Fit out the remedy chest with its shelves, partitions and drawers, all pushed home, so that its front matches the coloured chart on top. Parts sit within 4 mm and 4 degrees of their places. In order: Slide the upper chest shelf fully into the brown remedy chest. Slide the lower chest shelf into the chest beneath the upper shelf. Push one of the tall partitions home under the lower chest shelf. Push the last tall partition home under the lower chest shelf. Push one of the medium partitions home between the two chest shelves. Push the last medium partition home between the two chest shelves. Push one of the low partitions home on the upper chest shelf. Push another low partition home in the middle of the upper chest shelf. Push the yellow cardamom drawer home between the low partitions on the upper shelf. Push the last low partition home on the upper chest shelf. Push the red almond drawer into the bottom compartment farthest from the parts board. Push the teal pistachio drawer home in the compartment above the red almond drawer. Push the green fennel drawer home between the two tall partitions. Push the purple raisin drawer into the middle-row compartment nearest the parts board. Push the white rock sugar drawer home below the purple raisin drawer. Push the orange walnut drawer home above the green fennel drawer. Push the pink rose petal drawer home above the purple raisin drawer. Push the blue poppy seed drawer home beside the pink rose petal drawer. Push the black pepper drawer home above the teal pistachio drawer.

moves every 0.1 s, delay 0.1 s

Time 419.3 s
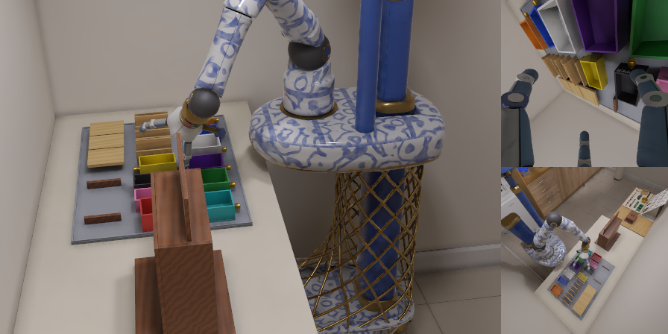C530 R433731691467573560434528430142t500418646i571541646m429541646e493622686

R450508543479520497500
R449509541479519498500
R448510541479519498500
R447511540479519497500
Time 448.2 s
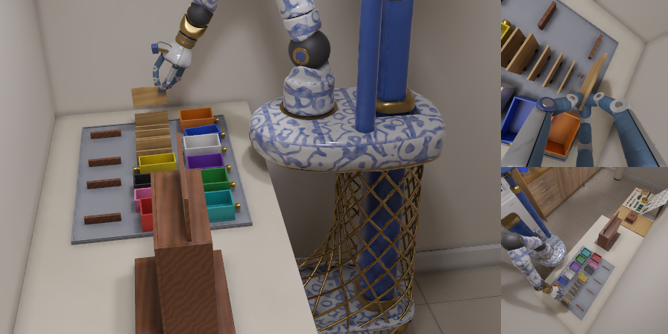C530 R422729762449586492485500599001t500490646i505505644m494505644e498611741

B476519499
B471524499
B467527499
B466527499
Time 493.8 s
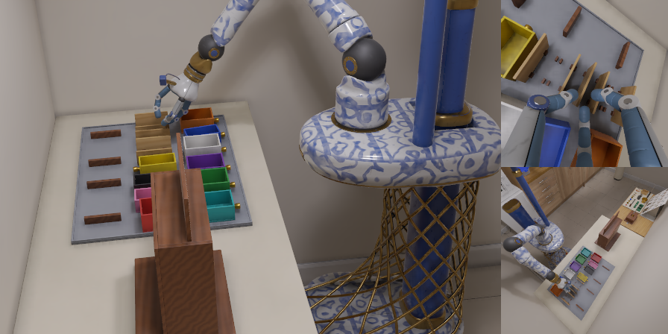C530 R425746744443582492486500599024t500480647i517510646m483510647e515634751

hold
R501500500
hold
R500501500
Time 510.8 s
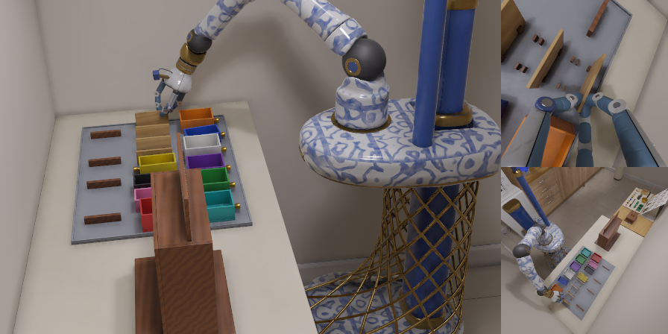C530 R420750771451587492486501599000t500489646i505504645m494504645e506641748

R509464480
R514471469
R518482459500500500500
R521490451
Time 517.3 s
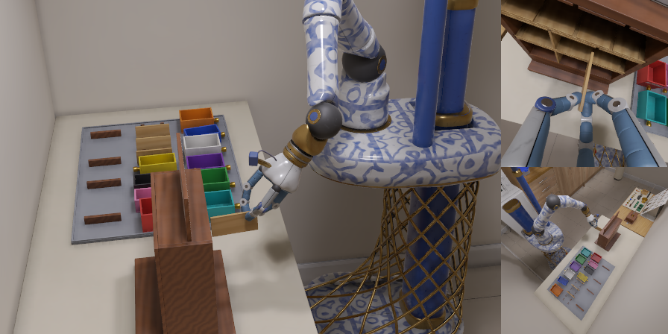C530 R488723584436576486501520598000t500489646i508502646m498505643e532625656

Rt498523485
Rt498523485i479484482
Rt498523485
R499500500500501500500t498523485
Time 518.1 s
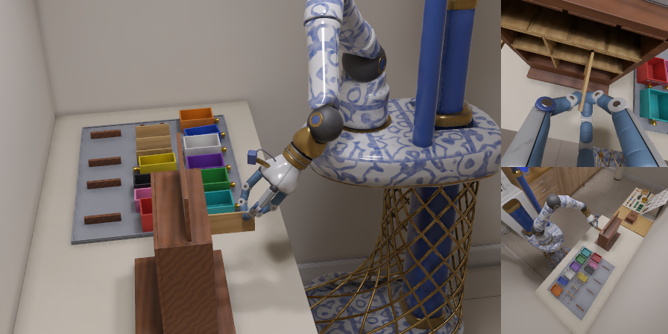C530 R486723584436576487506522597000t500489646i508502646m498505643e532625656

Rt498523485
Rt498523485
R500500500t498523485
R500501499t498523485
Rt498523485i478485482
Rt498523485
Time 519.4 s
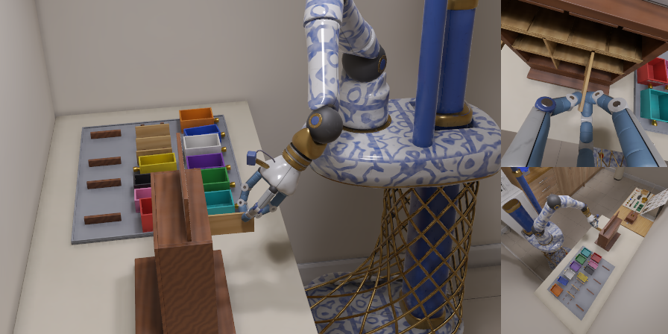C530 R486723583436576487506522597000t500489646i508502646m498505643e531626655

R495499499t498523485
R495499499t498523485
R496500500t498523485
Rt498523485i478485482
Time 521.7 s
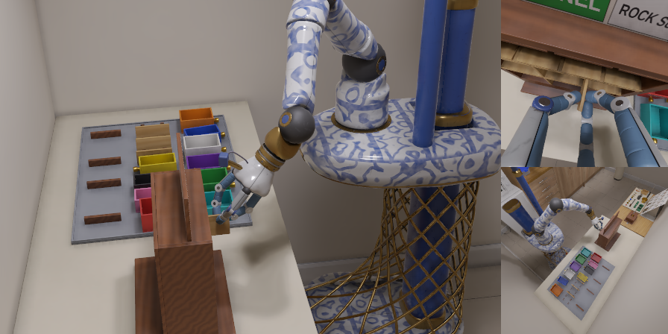C530 R473723582437577487506522597010t500484646i511505646m494508643e525629656

R509504502504496503500t500496501i505504501m491502503
R519507504508493505500t500501500i502502500
R526511504511491507500m499500501
R529512504512490508500
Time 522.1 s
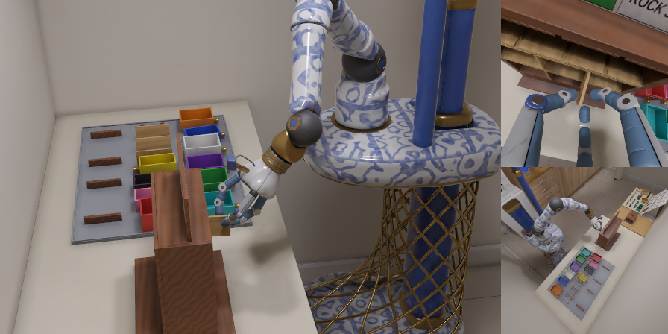C530 R478725583434574488498514599024t500479646i517509647m483511647e529629653

R522509499509492506500
R512505493505495503500
R500502491
R490500492
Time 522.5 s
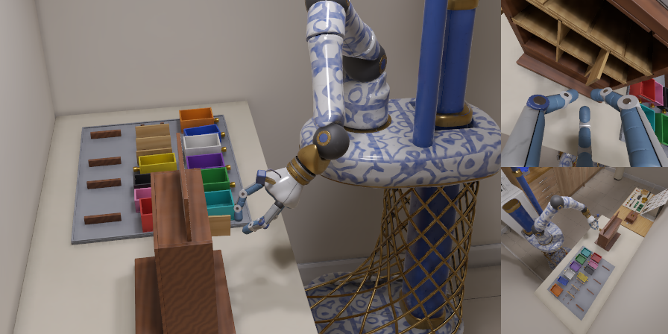C530 R486728581430571489486502599023t500480646i517509646m483510647e532631649

R481500495
R476500496
R475500496
R477500496
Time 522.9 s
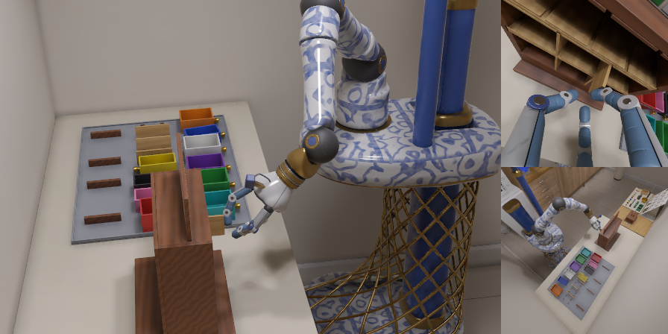C530 R477729579430571490487501599023t500480646i517509646m483510647e527634648

R482499498
R489499498
R495500499
hold
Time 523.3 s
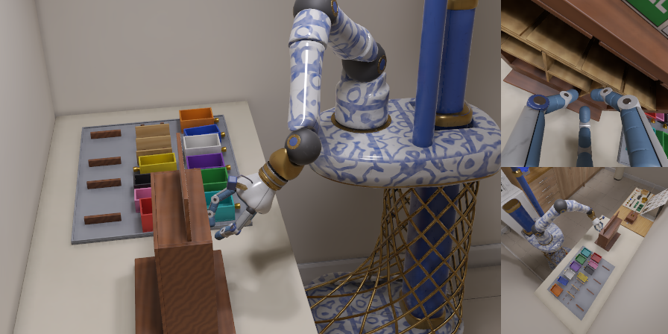C530 R471728578430571489487502599023t500480646i517509646m483510647e525635648

hold
hold
R510500503i501501501
R521500508
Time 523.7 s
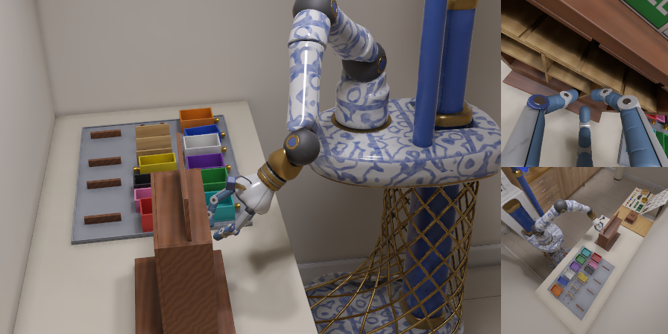C530 R471729578430571489487502599023t500480646i517509646m483510647e525635648

R523502519500500499500
R518504530501500497500
R503506538501500495500
R490508543501500494500
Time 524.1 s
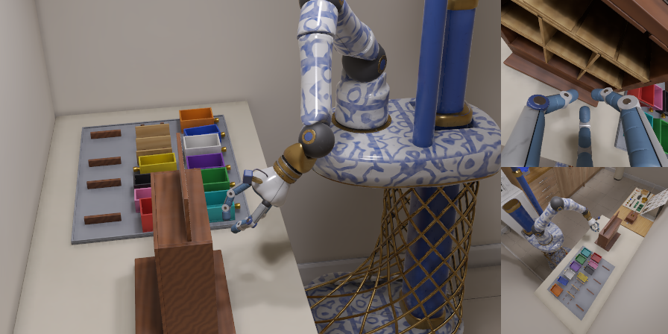C530 R479731590433573489486502599024t500480646i517510647m483510647e528628654

R480510550502500493500
R475510555502500493500
R474510558501500493500
R474509558501500493500
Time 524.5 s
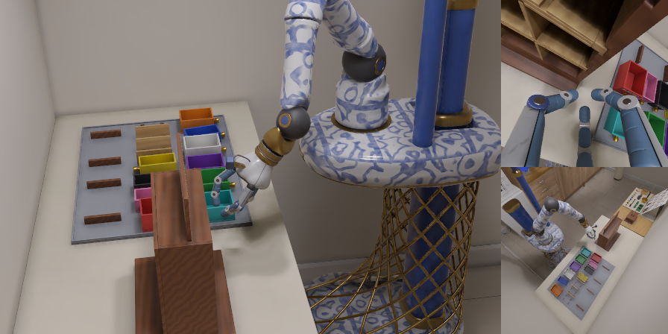C530 R472735610440579490486502599024t500480646i517510647m483510647e525623664

R475508557502501494500
R474508558502501495500
R474508558501500496500
R474507558501500496500
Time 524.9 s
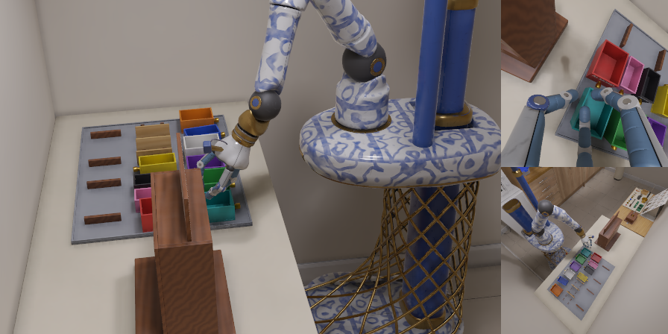C530 R460739640447584491486501599024t500480646i517510647m483510647e521618679

R475506558501500497500
R475505557500500498500
R474504558500500498500
R474503558
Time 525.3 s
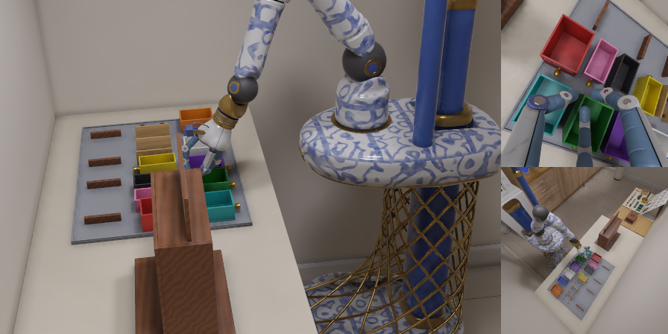C530 R450741666451587492486502599024t500480646i517510647m483510647e516617692

R474502558
R475502558
R475501558500500501500
R474500558500500502500
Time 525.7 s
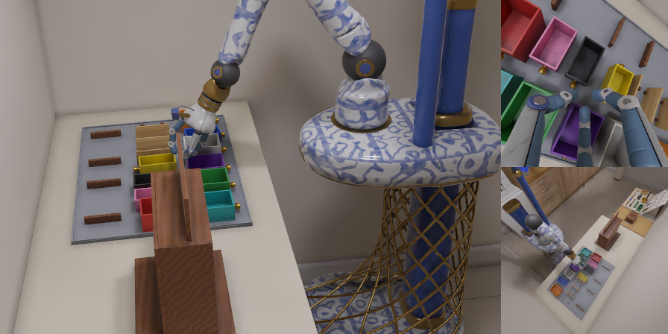C530 R439742692451587492486501599024t500480646i517510647m483510647e512619710

R474500559500500503500
R475499558500500504500
R476498556500500504500
R477498552499500504500
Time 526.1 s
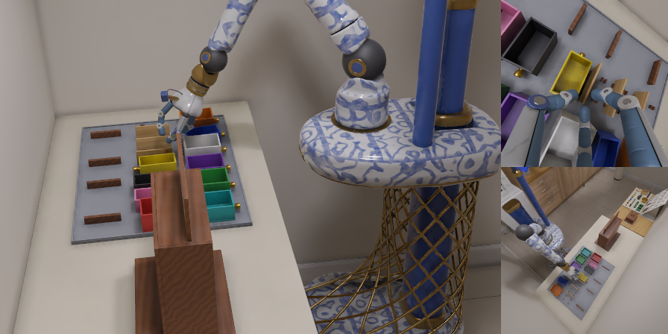C530 R429742718447584492485501599024t500480646i517510647m483510647e511624730

R481500543
R487504532500500502500
R492511518500500502500
R496515509
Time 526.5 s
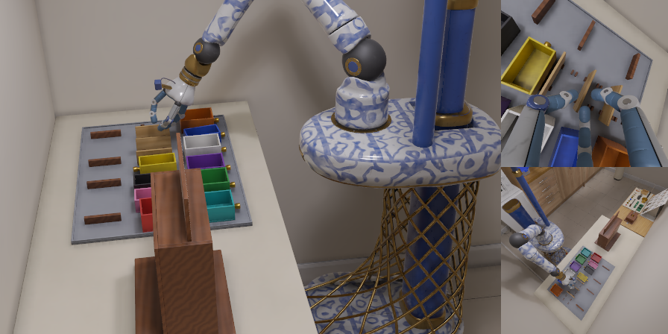C530 R423744733444583491485501599024t500480646i517510647m483510647e511631741

R498511504
hold
hold
hold
R500505500
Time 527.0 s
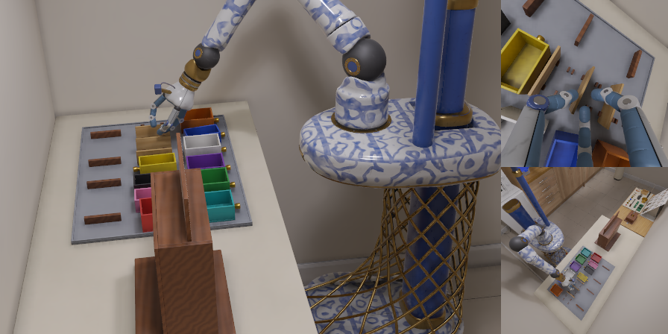C530 R423747734444582491485501599024t500480646i517510647m483510647e510633743

R501511501
R501513501
R501513500t500502500i497498499m502498500
R500511500500501501500t500504500i495497499m504497500
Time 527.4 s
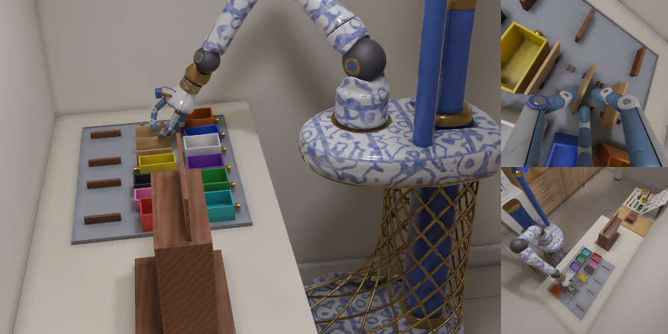C530 R423752734444582491485501599024t500480646i517510647m483510647e508637746

R500508500
R500505500500500500500t500504500i496497500m504497500
R500503500t500504500i496498500m505497500
Rt500504500i496498500
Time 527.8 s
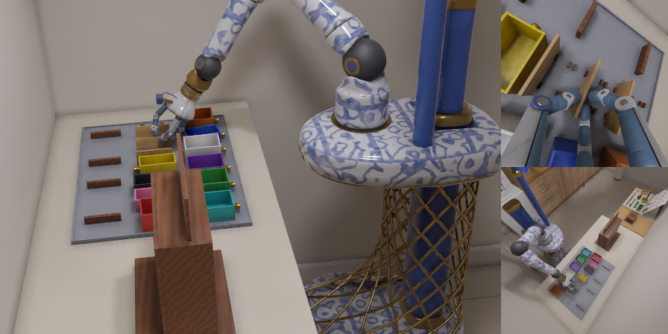C530 R423755734443582491486501599015t500484646i513508646m487508647e507639748

Rt500504500i496498500m505498500
Rt500499500i496497500m503498500
Ri496497500m500500499
Ri495497500
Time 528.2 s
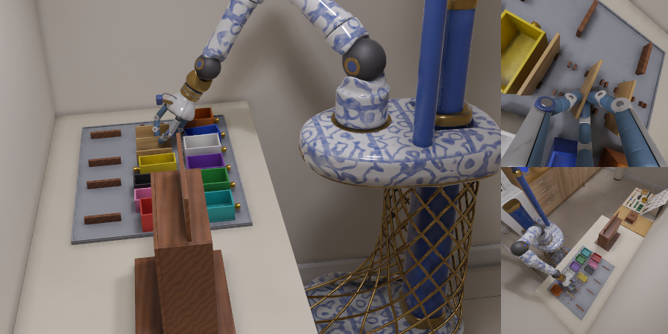C530 R423755734443582491486501599007t500486647i509506647m491506647e507639748

Rt500506498i495497497m507496497
Rt500515493i486491490m517490490
Rt500522487i479486481m526485481
R500498499t500522487i477485479m525484479
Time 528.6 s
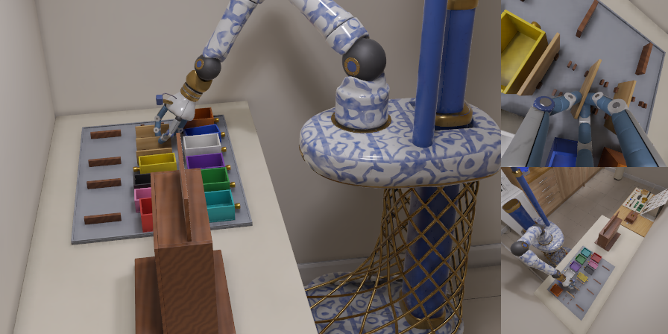C530 R423755734444582491486501599002t500488646i506504646m494504646e507639748

R500489499i476485479
R502478497m524485480
R506467490
R510462480
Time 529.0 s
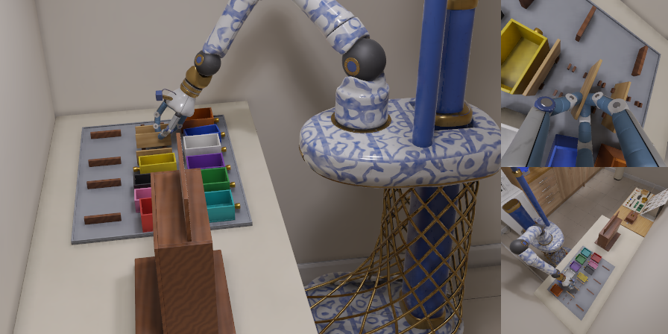C530 R424749733443582491486501599000t500489646i505504645m495504645e511632743

R516469469
R521479460
R524486453
R527489448
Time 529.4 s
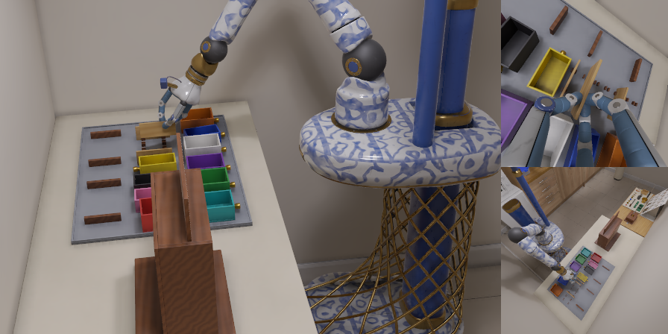C530 R431736718443582491486501599000t500489646i505504645m495504645e517620730

R529490446
R529491446
R529491445
R529490445
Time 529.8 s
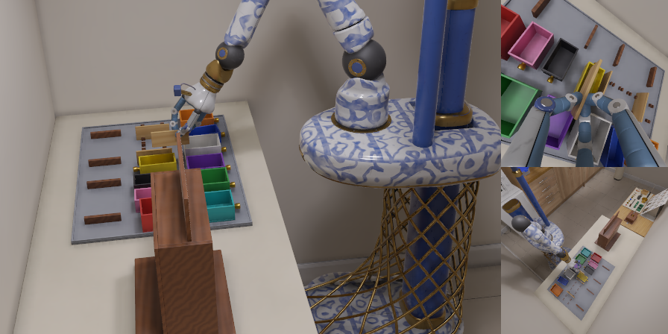C530 R443732693443582491486501599000t500489646i505504645m495504645e522613713

R529490446
R529491446499500499500e516493471
R529491445
R529491446
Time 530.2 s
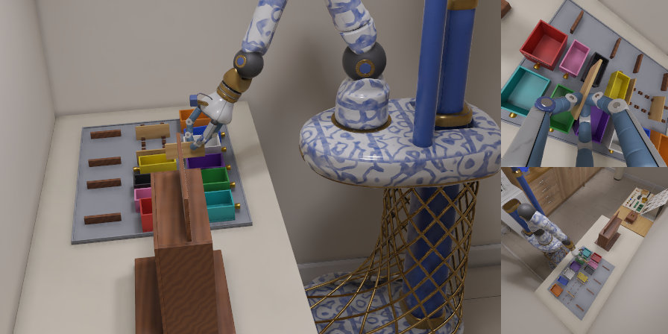C530 R455728668443582491486501599000t500489646i505504645m495504645e529610699

R529491445
R529490445
R529491446
R529491446
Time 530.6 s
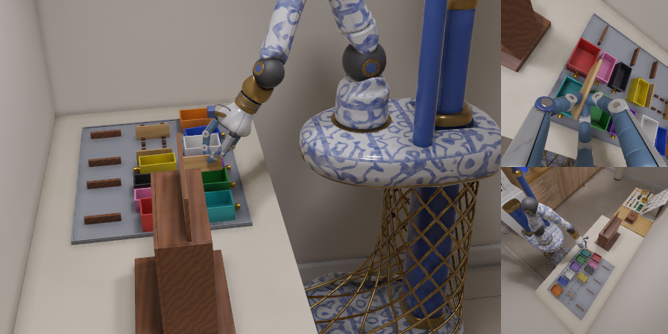C530 R465724646443582491486502599000t500489646i505504645m495504645e532609692

R528491445499500500500
R528490445
R529490445
R529490445499500500500
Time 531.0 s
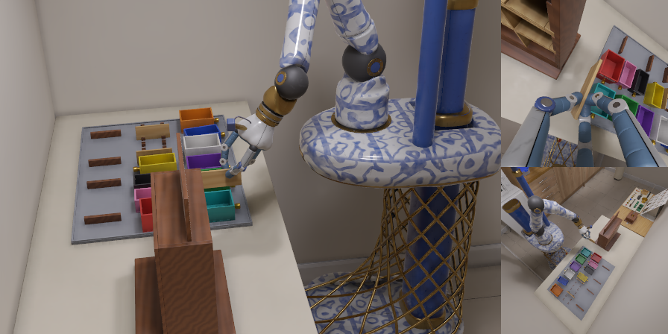C530 R479719619443582490486502599000t500489646i505504645m495504645e530613680

R529491445
R529491446
R528490446499500500500
R528490446
